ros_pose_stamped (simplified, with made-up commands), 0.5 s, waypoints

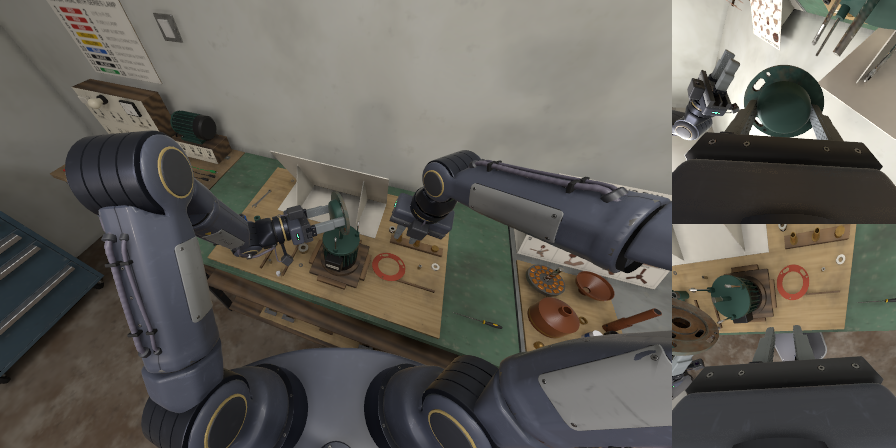R 388 -164 317, 19 8 -98, -33 -93 -14, 26. L 460 5 308, 35 -94 -1, 86 32 -40, 75. Base. Head 0 52. Camera 48 0 792, 62 0 -78, 0 -100 0
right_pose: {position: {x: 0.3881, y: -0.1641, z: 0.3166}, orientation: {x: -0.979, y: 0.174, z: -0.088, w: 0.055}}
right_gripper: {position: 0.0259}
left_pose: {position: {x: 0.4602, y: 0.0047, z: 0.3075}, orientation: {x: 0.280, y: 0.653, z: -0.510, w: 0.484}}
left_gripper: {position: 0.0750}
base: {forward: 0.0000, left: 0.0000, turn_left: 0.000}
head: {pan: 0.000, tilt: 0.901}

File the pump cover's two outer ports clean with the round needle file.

right_pose: {position: {x: 0.3546, y: -0.2583, z: 0.2432}, orientation: {x: -0.916, y: 0.394, z: -0.053, w: 0.052}}
left_pose: {position: {x: 0.4601, y: 0.0045, z: 0.3086}, orientation: {x: 0.279, y: 0.652, z: -0.511, w: 0.486}}
left_gripper: {position: 0.0651}
